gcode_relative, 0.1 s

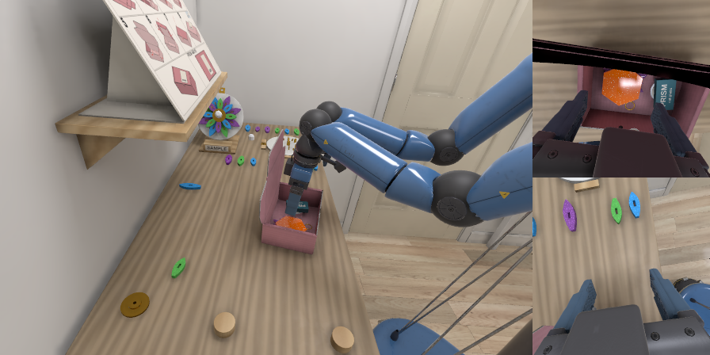R 606 -262 118, 16 -41 -90, -93 -36 0, 78. L 596 -10 119, 9 0 -100, 8 -100 1, 91. Base. Camera 472 617 576, 27 -80 -53, -93 -36 7

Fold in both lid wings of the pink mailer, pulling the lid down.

T1 G91 G1 X3.7 Y1.4 Z4.6 A0.0 B0.1 C6.4 S65.1
T2 G91 G1 X-1.0 Y12.4 Z18.8 A-1.6 B-1.6 C-5.6 S60.5
